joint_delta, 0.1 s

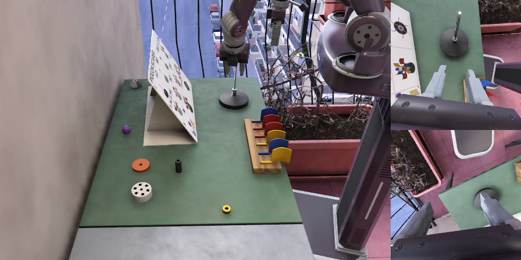R joints 7 9 25 132 0 14 -7, 300 -221 241, 0 0 -100, 0 100 0, 94. L joints -10 27 31 99 57 30 49, 419 30 208, 1 -42 -91, -100 -1 0, 40. Torso joints 829. Base. Camera 261 1124 781, 21 -76 -61, -97 -26 -1

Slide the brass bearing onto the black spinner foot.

R499500500500498500503500 L598494548504513494399500 B500500500
